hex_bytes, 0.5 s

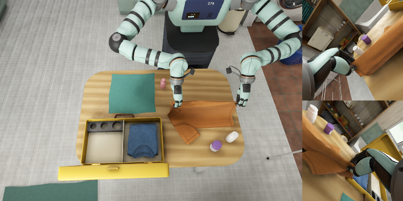R 127 845 418, -4 100 -6, 3 -6 -100, 0, tips 14 37 102, 18 49 105, 3 46 103. L 425 845 428, 0 100 -6, -3 6 100, 0, tips 11 -40 101, 18 -48 105, 2 -48 105. Base. Camera 981, 0 89 46, 100 -1 0

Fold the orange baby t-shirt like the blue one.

80F6909237377E180AFFF80080080080080080080080080080196D9228ED8077FFFFF800800800800800800800800800800800800
